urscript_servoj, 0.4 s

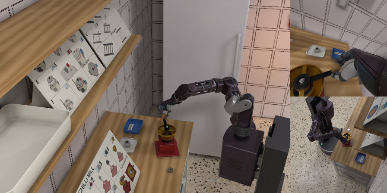R joints 116 63 -106 113 78 -60 70, 519 -195 177, 4 31 -95, 99 -14 0, 18, tips 14 22 104, 21 53 105, 6 52 105, -8 33 51, -17 33 46. Torso joints 600. Base. Camera -122 1212 1281, 40 -75 -53, -89 -46 -3
servoj([2.0250, 1.0961, -1.8471, 1.9783, 1.3661, -1.0475, 1.2160])
rq_move(198)
set_thumb([0.014, 0.022, 0.104])
set_index([0.021, 0.053, 0.105])
set_middle([0.006, 0.052, 0.105])
set_ring([-0.008, 0.033, 0.051])
set_little([-0.017, 0.033, 0.046])
set_torso([0.600])
set_base([0.000, 0.000, 0.0000])

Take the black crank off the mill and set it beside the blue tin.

servoj([2.0768, 1.0431, -1.7850, 1.8388, 1.4838, -1.1248, 1.1059])
rq_move(245)
set_thumb([0.015, 0.039, 0.099])
set_index([0.019, 0.045, 0.102])
set_middle([0.005, 0.045, 0.102])
set_ring([-0.008, 0.034, 0.049])
set_little([-0.018, 0.033, 0.044])
set_base([0.000, 0.000, -0.0005])
